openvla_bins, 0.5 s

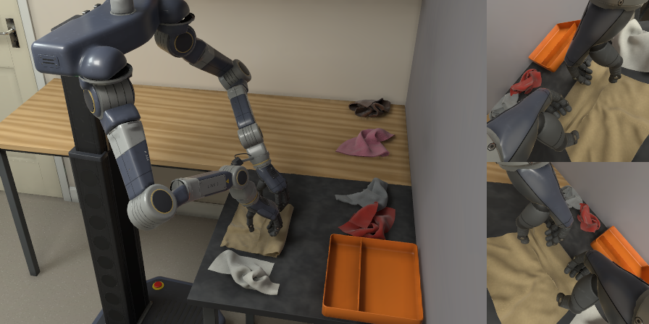R 54 202 1686, -12 82 56, 97 -2 23, 40, tips 15 19 124, 21 74 125, 4 74 125, -13 75 122, -28 77 109. L 80 141 1779, -12 82 56, -80 -41 43, 40, tips 15 -20 124, 21 -74 125, 4 -75 125, -12 -75 122, -28 -77 109. Base. Camera 1129, -1 -84 -54

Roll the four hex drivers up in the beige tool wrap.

157 136 128 128 128 128 108 128 128 128 128 128 128 128 128 128 128 128 128 128 128 128 150 138 127 128 128 128 105 128 128 128 128 128 128 128 128 128 128 128 128 128 128 128 128 128 128
